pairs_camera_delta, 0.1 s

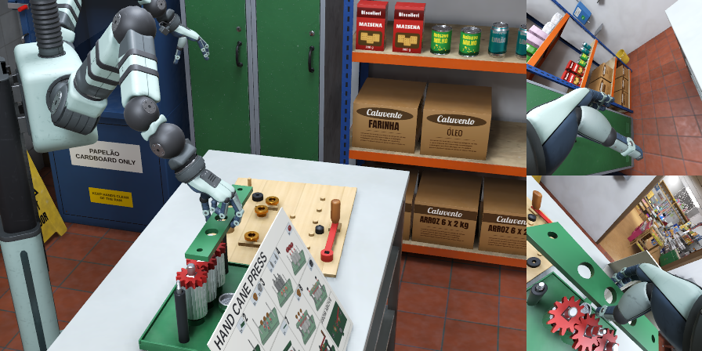R -86 89 1545, 4 86 51, 95 12 -27, 41, tips 11 12 105, 20 66 105, 4 66 105, -9 36 47. L -225 -364 2339, 2 88 47, -93 19 -31, 81, tips 13 10 103, 18 -89 104, 3 -89 105, -11 -90 102. Base. Camera 1013, -3 -88 -47

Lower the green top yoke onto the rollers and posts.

R: position x=-35 y=-1 z=-26 rotation rx=+0.1 ry=-0.2 rz=-0.2 grip=-15 thumb thumb_x=+6 thumb_y=+45 thumb_z=-18 index index_x=-2 index_y=-26 index_z=-7 middle middle_x=+0 middle_y=-23 middle_z=-8 ring ring_x=+0 ring_y=+0 ring_z=+0 | L: position x=+0 y=+0 z=+0 rotation rx=-0.1 ry=+0.0 rz=-0.1 | base forward=+0 left=+0 turn_left=+0.0
